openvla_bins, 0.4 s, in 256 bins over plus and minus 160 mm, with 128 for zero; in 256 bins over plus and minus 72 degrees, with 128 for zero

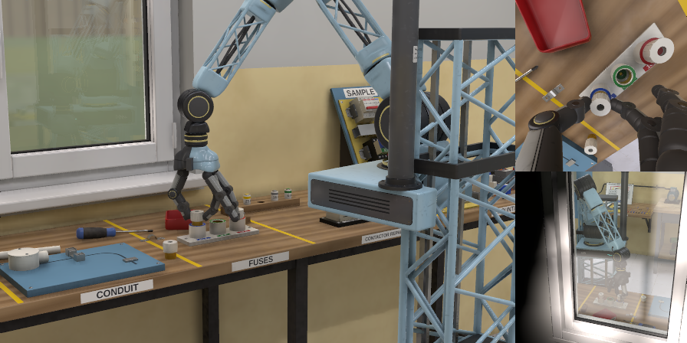R -156 105 2009, 1 98 18, 98 3 -22, 27, tips 0 -27 175, 30 94 176, 0 23 177, -30 108 170. Camera 547, 0 -98 -18

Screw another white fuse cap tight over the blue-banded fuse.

128 128 127 128 193 140 21 128 128 128 128 128 128 128 128 128 128 128 128
